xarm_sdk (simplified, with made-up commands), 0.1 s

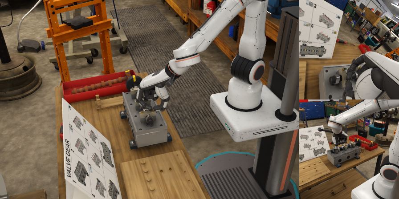R 512 84 151, 1 2 -100, 74 -67 0, 0, tips 25 54 155, 32 77 157, 10 64 91, -14 60 81, -31 59 74. Base. Camera 758 1172 958, -17 -81 -56, -97 24 -5
arm.set_servo_cartesian([512.3, 84.3, 151.4, -179.7, -1.0, 47.9])
arm.set_gripper_position(0)
arm.move_thumb(24.8, 54.3, 155.1)
arm.move_index(31.5, 77.5, 157.2)
arm.move_middle(9.5, 63.7, 90.8)
arm.move_ring(-14.1, 60.2, 81.3)
arm.move_little(-30.5, 59.0, 73.9)
base.move(0.0, 0.0, 0.0)

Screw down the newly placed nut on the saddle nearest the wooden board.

arm.set_servo_cartesian([511.3, 87.9, 149.9, -180.0, 0.1, 26.4])
arm.move_thumb(27.1, 70.1, 146.1)
arm.move_index(29.5, 62.2, 147.4)
arm.move_middle(9.5, 63.8, 90.4)
arm.move_ring(-14.3, 60.4, 80.5)
arm.move_little(-29.9, 59.0, 74.0)
base.move(0.0, 0.2, 0.0)
